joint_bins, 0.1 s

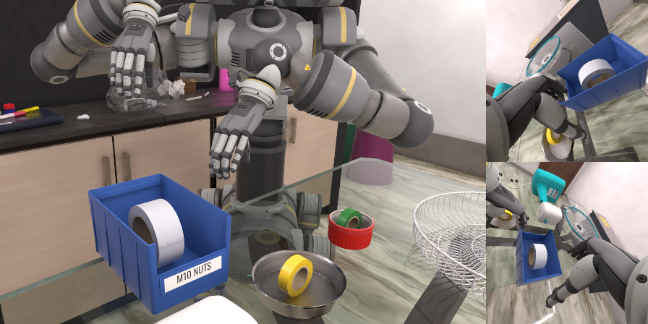R joints 99 62 -37 138 -108 105 -119, 555 -221 298, 0 0 -100, 100 0 0, 81, tips 13 -10 103, 18 89 104, 3 90 105, -11 90 102, -24 88 86. L joints 95 21 -62 115 47 -91 45, 628 -47 181, 0 0 -100, -84 54 0, 74, tips 13 4 104, 18 -83 105, 3 -82 105, -10 -83 102, -23 -83 88. Torso joints 135. Camera 1305 8 432, -94 -5 -34, -6 100 3

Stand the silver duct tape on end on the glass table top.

128 128 128 128 128 128 128 255 128 128 128 128 128 128 128 128 128 128 128 128 128 128 128 130 117 126 115 128 133 121 233 128 128 128 128 128 128 128 128 128 128 128 128 128 128 128 128
